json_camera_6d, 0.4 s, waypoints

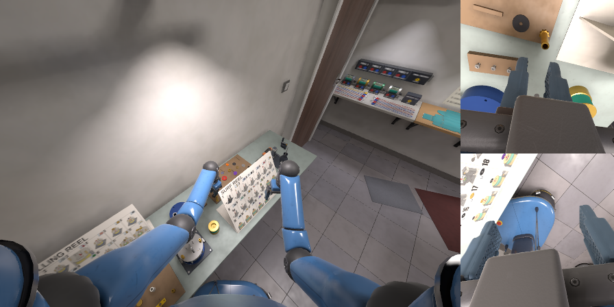R 235 218 798, 0 69 72, 100 2 -2, 94. L -96 228 946, 0 69 72, 74 48 -46, 23. Base. Camera 962, 0 -69 -72
{"right": {"position": [0.235, 0.218, 0.798], "rotation": [0.022, -0.724, 0.689, 1.000, 0.015, -0.016], "gripper": 0.094}, "left": {"position": [-0.096, 0.228, 0.946], "rotation": [0.669, -0.533, 0.518, 0.743, 0.482, -0.463], "gripper": 0.023}, "base": [0.000, 0.000, 0.000]}

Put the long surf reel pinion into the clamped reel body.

{"right": {"position": [0.234, 0.218, 0.798], "rotation": [0.022, -0.724, 0.689, 1.000, 0.016, -0.015], "gripper": 0.094}, "left": {"position": [-0.083, 0.250, 0.969], "rotation": [0.725, -0.498, 0.476, 0.689, 0.527, -0.498], "gripper": 0.023}, "base": [0.000, 0.000, 0.000]}
